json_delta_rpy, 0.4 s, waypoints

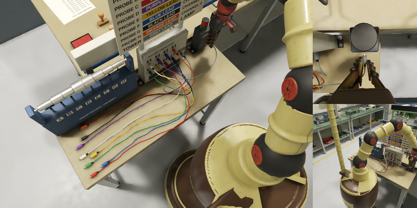R 565 -322 110, 2 1 -100, 2 -100 0, 12. Camera 146 345 986, 32 -25 -92, -58 -81 2

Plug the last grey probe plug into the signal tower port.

{"arm": {"position": {"x": 7.2, "y": -0.3, "z": 0.0}, "grip": 0.00}}
